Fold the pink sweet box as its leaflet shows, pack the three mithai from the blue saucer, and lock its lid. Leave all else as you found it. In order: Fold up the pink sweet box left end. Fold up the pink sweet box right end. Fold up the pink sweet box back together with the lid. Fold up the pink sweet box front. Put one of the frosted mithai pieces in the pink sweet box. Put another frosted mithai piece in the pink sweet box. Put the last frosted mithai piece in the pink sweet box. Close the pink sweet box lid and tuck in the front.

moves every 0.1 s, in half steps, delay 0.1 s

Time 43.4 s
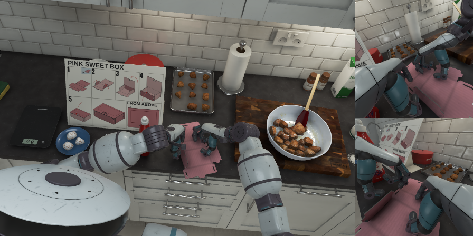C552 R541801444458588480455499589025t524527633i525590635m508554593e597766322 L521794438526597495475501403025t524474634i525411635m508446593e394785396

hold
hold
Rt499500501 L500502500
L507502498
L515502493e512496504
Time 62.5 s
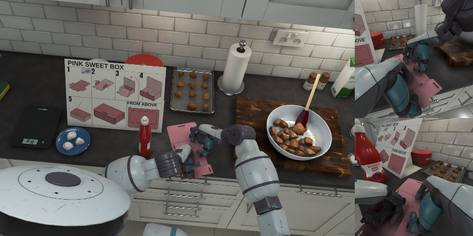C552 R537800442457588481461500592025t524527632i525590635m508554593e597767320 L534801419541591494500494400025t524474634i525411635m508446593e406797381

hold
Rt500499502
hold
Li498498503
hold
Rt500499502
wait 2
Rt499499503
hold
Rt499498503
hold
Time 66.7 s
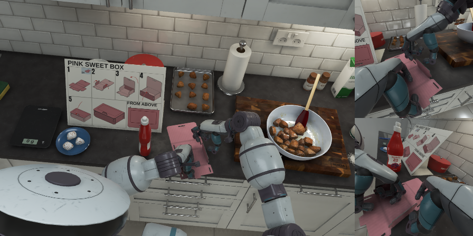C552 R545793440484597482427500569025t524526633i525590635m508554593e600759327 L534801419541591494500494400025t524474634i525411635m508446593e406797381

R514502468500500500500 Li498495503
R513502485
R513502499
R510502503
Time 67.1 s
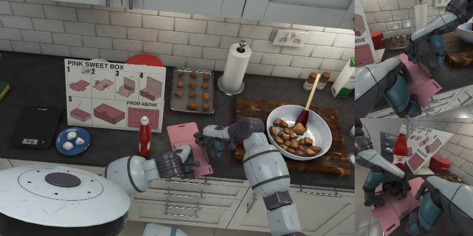C552 R548793434483597483427500569025t524526633i525590635m508554593e603758320 L534801419541591494500494400025t524474634i525410635m508446593e406797381

R508502503
R503502502
hold
hold
hold
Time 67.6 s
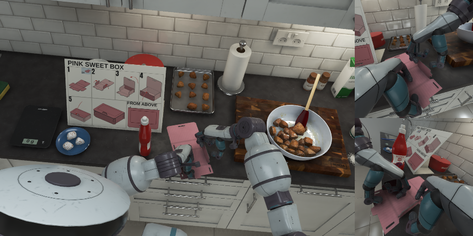C552 R549793434483597482427500569025t524526633i525590635m508554593e603758320 L534801419541591494500494400025t524474634i525410635m508446593e406797381

hold
R495502516
R488502533 Li498496503
R476502557504496495500
R466502574508490489500 L500516500
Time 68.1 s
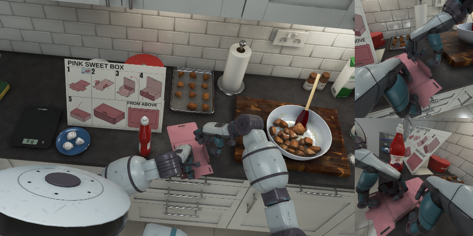C552 R547793439484597483427500569025t524526633i525590635m508554593e602759324 L534801419541591495500494400025t524474634i525410635m508446593e406797381

R460500582509486487500
R459500584512486487500 Li499497503
R460502582512486487500
R461502581512486487500
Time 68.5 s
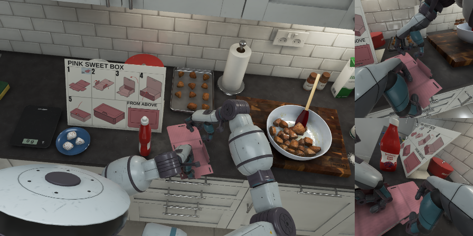C552 R538793457494599489421502561025t524526633i525590635m508554593e593760341 L534801419541591495500494400025t524474634i525410635m508446593e406797381

R461508581512486487500e457488573
R464520573511488488500
R476532550508492493500
R491540523505496496500
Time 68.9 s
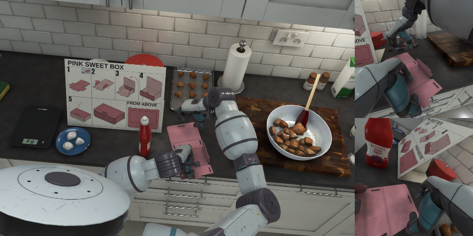C552 R530796473503600496416505553025t524526633i525590635m508554593e583758357 L534801419541591494500494400025t524474634i525410635m508446593e406797381

R500534507
R503522500
R504510495 Li498496503
R505508489
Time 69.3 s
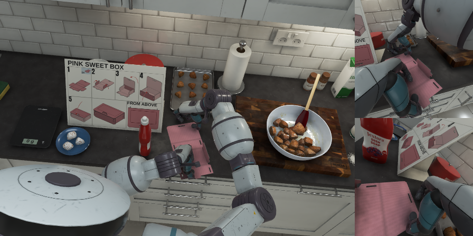C552 R530801474504600497415504553025t524526633i525590635m508554593e580760358 L534801419541591494500494400025t524474634i525410635m508446593e406797381

R505506486
R505506486i500500501
hold
R502506497
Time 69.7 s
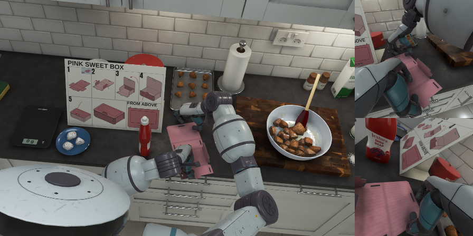C552 R530801472503600498415504553025t524526633i525590635m508554593e582761356 L534801419541591494499494400025t524474634i525410635m508446593e406797381

hold
hold
R504508495
R503508492i500499501
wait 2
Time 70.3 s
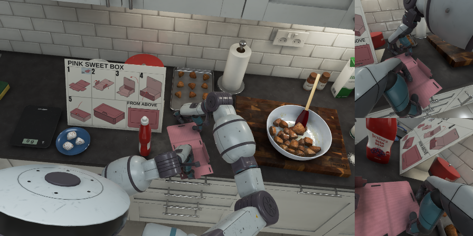C552 R530801472503600498415504553026t524526633i525591635m508554593e582761355 L534801419541591494499494400025t524474634i525410635m508446593e406797381

hold
R502500497i500497501
R502492494
R502482494
R502472494i501496498
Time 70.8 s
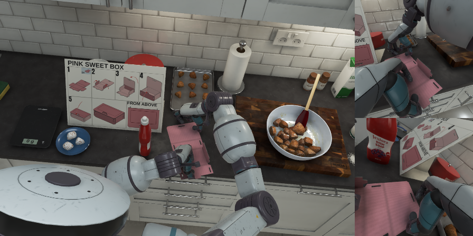C552 R531800471503600498415504553026t524526633i524592637m508554593e583761355 L534801419541591494499494400025t524474634i525411635m508446593e406797381

R504464491i501495498 Li498495503
R505460484i501495498
R508458476i501495498
R508458469i501494497
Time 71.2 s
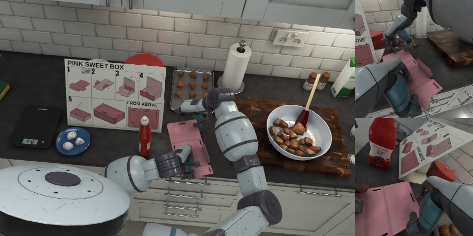C552 R531792469504600498415504553026t524526633i524592637m508554593e585758355 L534801419541591494499494400024t524474634i525412635m508446593e406797380

R510462465 Li498493503
R509470464i501493497
R508482471 Li497492503
R509490484i501496499
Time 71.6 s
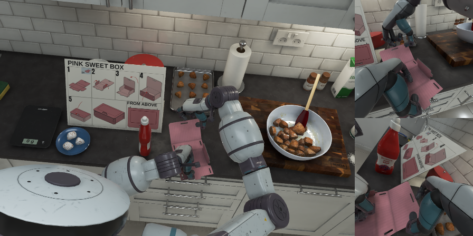C552 R532783463504600498415504553025t524526633i525589634m508554593e589756351 L534801418541591494499494400024t524474634i525412635m508446593e406797380

R508492506i500497500
R513490527496500502500i500498501 Li497492503
R543498536488506506500i500500501
R573508539479514512500i500501501
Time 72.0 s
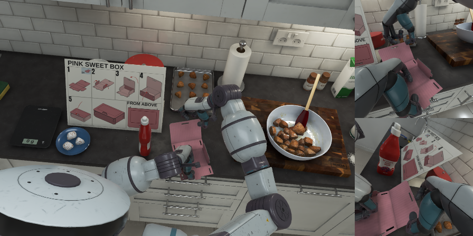C552 R534780463503600497415504553023t524526633i525586634m508554593e589755352 L534801418541591494499494400024t524474634i525411635m508446593e406797380

R589516538474516516500i499503501 Li497491503
R584516534474516516500i499503501
R567516524475518514500
R551514512475518514500i500501500e491476526
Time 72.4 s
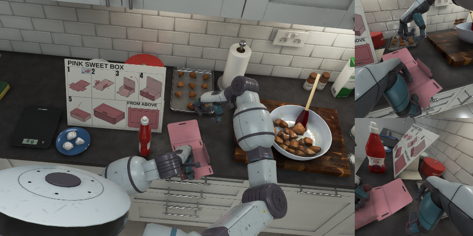C552 R550782470491598480421506561025t524526633i525588635m508554593e586750360 L534801418541591494499494400025t524474634i525411634m508446593e406797380

R533512502475516514500e493482520 Li497491504
R522510494475516511500
R513514489473516513500 Li497490504
R513510489475516514500
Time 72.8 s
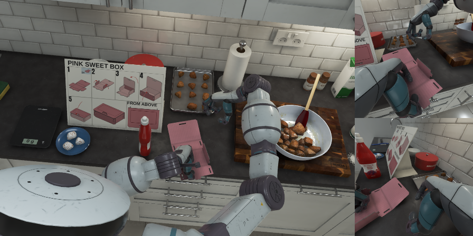C552 R557784470478590463428510569025t524526633i525589635m508554593e584747364 L534801418541591494499494400025t524474634i525411634m508446593e406798380

R511512488475516514500
R512512487474518516500
R512514487474518516500
R514512488475516514500
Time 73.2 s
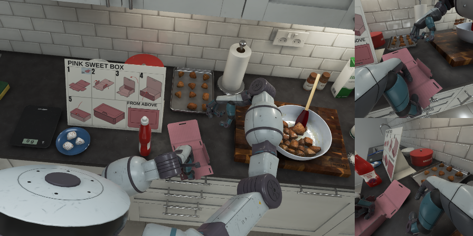C552 R559785466463578451436516575025t524526633i525589635m508554593e582747366 L534801418541591494499494400025t524474634i525411635m508446593e406798380

R510512490479514512500
R509510491482510511500 Li497490505
R506508495487508508500
R504506498491506506500
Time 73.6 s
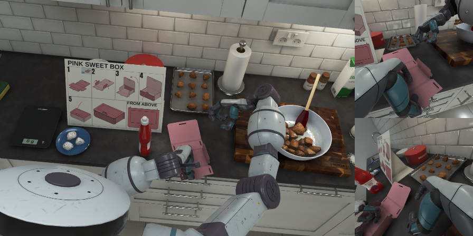C552 R561787463450565443442523578025t524526633i525589635m508554593e581748366 L534801418541591494499494400025t524474634i525411635m508446593e406798380

Li497489504
R502504501497500500500
hold
hold
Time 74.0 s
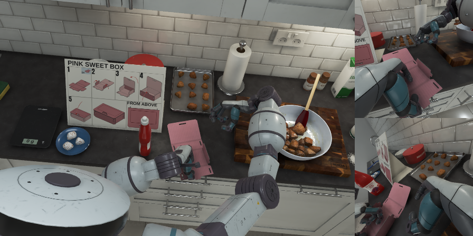C552 R561787462447562442443525578025t524526633i525589635m508554593e581748366 L534801418541591494499494400025t524474634i525411635m508446593e406797380

hold
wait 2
R501502506
hold
hold
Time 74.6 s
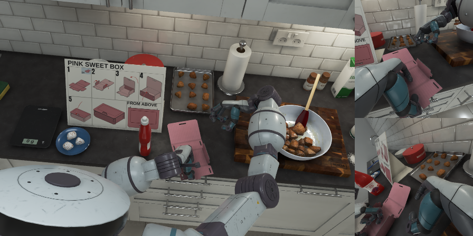C552 R561787463447562442443525578025t524526633i525589635m508554593e581748367 L534801418541591494499494400025t524474634i525411635m508446593e406798380

hold
Rt505503501i500504502m500500501 Li497489504
Rt532519504i499526508m499499518
Rt555543495i501550507m497536555
Rt554564476i506568490m497601552
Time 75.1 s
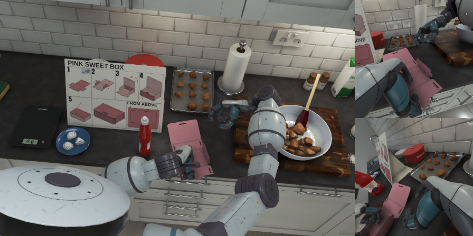C552 R561787463447562442443525578023t546537638i524607643m508553607e581748367 L534801418541591494499494400025t524474634i525411635m508446593e406797380

Rt525572461i512557477m499623512
Rt493560462i511532479m501587479
Rt484535475i507512489
Rt494512490i503502498m500508494
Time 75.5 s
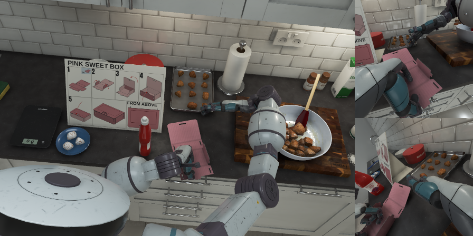C552 R561787463447562442443525578036t583620595i536675622m507678637e581748367 L534801418541591494499494400025t524474634i525410635m508446593e406797380

R500504503t498496507i502492508m500474516
Rt491485518i503479518m500404515
Rt478479522i503473521m501376466
Rt466479516i500473518m501411432
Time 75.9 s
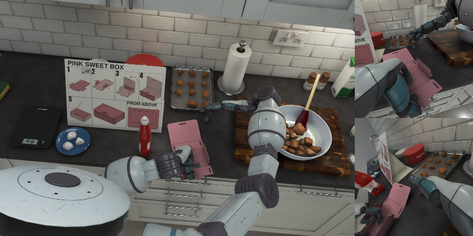C552 R561787463447562442443525578001t577613605i540661635m506608655e581748367 L534801418541591494499494400025t524474634i525410635m508446593e406797380

Rt469492507i500482510m501469442
Rt479494500
Ri500495502m500500492
Rt496492494m500501493 Li497488503
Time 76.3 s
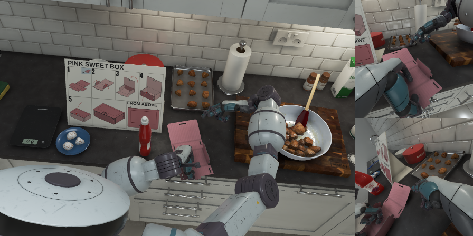C552 R561787463447562442443525578000t546611621i540638649m508549586e581748367 L534801418541591494499494400025t524474634i525410635m508446593e406797380

R494520498500498500500m500501495
R480548490500494500500t499495500
R470556480500490500500
R470534473500490500500 Li497492504
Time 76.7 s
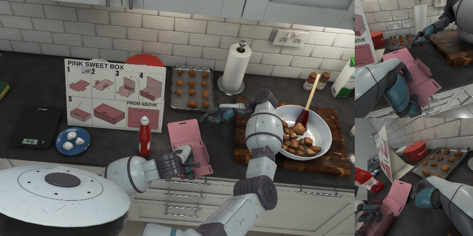C552 R558793461449562440441525577000t545597617i540636650m508550580e580750366 L534801418541591494499494400026t524474634i524408635m508446593e406797380

R482514464501490498500 Li498492504
R496506455504492498500e530518452 Li498492504
R504504454510488500500e534514450 Li498492504
R511504458518480499500i501500500e525510459 Li498493504
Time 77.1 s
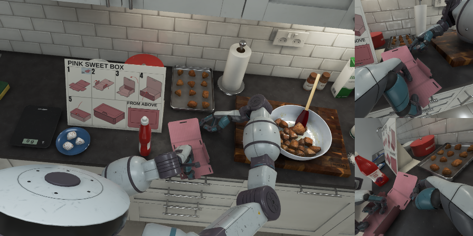C552 R555796452455565439436524573000t544596617i540636650m508550580e583756359 L534801418541591494499494400026t524474634i525408635m508446593e406797380

R511506468520478500500e518508469
R510502475519480501500e516504475 Li498494504
R508502476518480503500e511506478
R508496479515482503500
